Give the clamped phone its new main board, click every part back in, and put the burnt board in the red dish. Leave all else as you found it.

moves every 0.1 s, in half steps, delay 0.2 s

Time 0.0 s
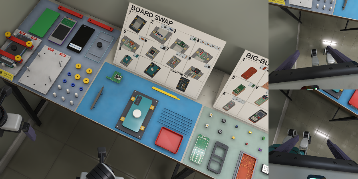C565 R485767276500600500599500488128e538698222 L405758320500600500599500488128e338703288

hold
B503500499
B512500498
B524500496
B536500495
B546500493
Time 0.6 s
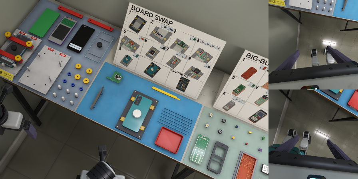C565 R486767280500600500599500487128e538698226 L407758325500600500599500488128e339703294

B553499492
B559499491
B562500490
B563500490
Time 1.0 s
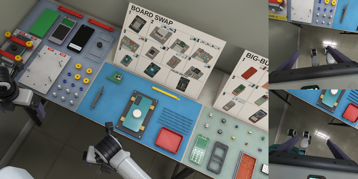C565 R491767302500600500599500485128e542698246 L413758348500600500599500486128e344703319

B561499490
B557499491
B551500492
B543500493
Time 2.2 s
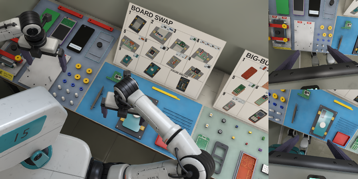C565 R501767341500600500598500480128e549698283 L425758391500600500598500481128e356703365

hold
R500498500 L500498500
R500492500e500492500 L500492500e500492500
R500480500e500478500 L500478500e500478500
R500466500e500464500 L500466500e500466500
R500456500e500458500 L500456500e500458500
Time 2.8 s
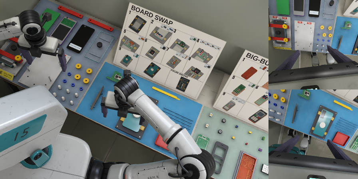C565 R501764341500600500598500480128e549695283 L425755391500600500598500481128e356700365

R500448500e499456498 L500448500e502456499
R500450500e499458498 L500450500e502456499
R500456500e500458500 L500458500e502458499
R500460500e500458500 L500462500e500460500
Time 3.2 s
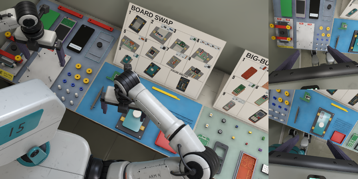C565 R501753341500600500598500480128e549686283 L425744391500600500598500481128e356691365

R500462500e500460500 L500462500e500460500
R500462500e500460500 L500460500e500460500
R500462500e500460500 L500460500e500460500
R500460500e500460500 L500460500e500460500
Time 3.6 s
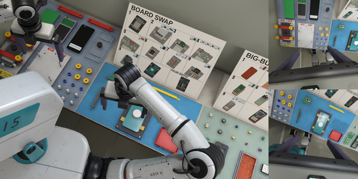C565 R501744341500600500598500480128e549677283 L425736391500600500598500481128e356682365

R500462500e500460500 L500462500e500462500
R500460500e500460500 L500462500e500462500
R500460500e500460500 L500462500e500460500
R500464500e501462502 L500464500e498460501
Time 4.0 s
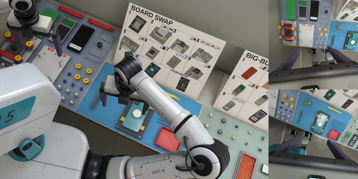C565 R501736341500600500598500480128e549668283 L425727391500600500598500481128e356673365

R500474500e504462502 L500472500e497464502
R500486500e501476502 L500486500e497478502
hold
hold
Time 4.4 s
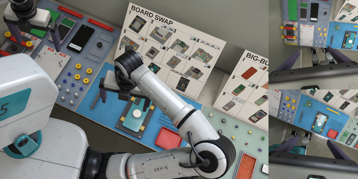C565 R501730341500600500598500480128e549660283 L425721391500600500598500481128e356665365

hold
hold
L500498500
hold
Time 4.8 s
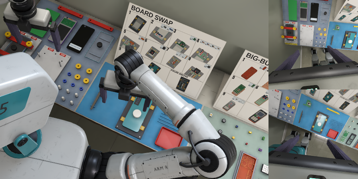C565 R501730341500600500598500480128e549660283 L425721391500600500598500481128e356666365

R504498500500504500500
R510498501503508501500
R517498502503512501500
R524498502503518501500e507508480
R531500503504526502500e508510473
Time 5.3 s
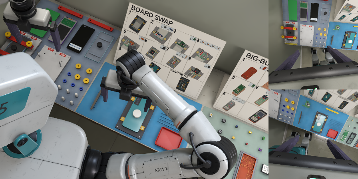C565 R503729341499600501597501475128e550662282 L425721391500600500598500481128e356666365

R535500501504530502500e510514469
R540500498505532504500e514520467
R545502498506536503500e515526462
R546506497506540506500e515530462
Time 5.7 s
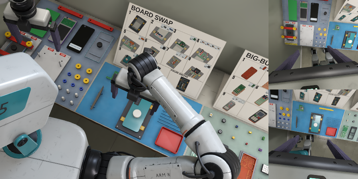C565 R511729341497600505589505454128e553665275 L425721391500600500598500481128e356665365

R546510497505544509500e516534463
R544514496503546510500e517538465
R543520494501546511500e518546467
R538524494502544512500e518552471
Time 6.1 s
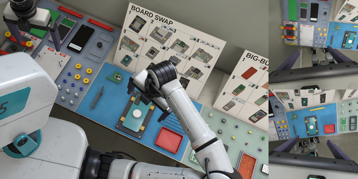C565 R521732341493599510568512428128e557674266 L425721391500600500598500481128e356665365

R532528496501544513500e519554473
R526534497497544515500e519556485
R519538501495542516500e519560494
R509542504494540515500e519562501
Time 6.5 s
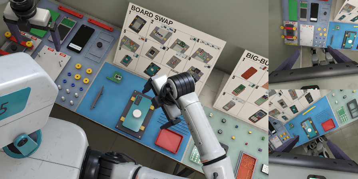C565 R529738340485598514537519409128e562687260 L425721391500600500598500481128e356665365

R501544506493536516500e518562511
R493546511490532515500e518560520
R486544515489530513500e517556530
R480544518489528509500e515552535
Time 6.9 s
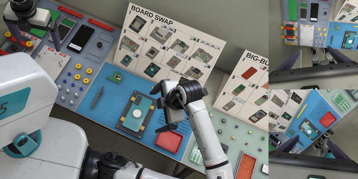C565 R529748341477596514508516402128e566700262 L425721391500600500598500481128e356665365

R476540518488524507500e513544543
R471538518487522505500e510540547
R472534520489520501500e508534551
R472530520489516497500e505520550 Le500498500
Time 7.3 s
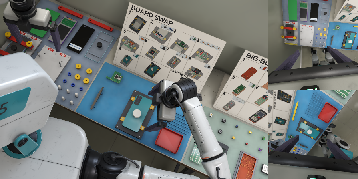C565 R524757346473596510487507401128e568711271 L425721391500600500598500481128e356665365

R474526519490516494500e504512555
R475524521489516493500e503504558
R480522518490514490500e499496551 Le502498499
R487520514493512488500e499492547
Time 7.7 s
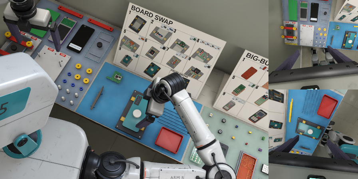C565 R518763350478597505475499403128e569714283 L425721391500600500598500481128e356665365

R489514513495512487500e499492542
R493512513495512487500e496486537 Le500500500
R497510511497510486500e496484530
R500506509498508488500e496486525
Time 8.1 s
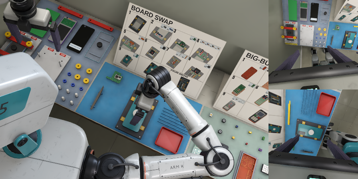C565 R516767353488599501465497406128e568712293 L425721391500600500598500481128e356665365

R502506508499506489500e493484525
R502504508500506491500e495484519
R503502505500506491500
R502502503501504493500
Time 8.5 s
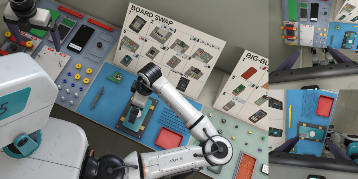C565 R516768355497600500460499408128e567708298 L425721391500600500598500481128e356665365

R501502502
hold
R500500500500500500500
hold
hold
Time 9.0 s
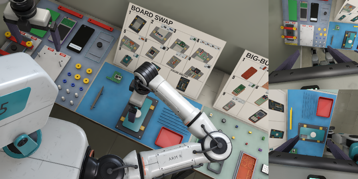C565 R517768356500600500458500409128e567708300 L425721391500600500598500481128e356665365

R500520500500500500460
R500542500500500500460
R500560500500500500460
R502568499500500500460
R502562499500500500460e501514502
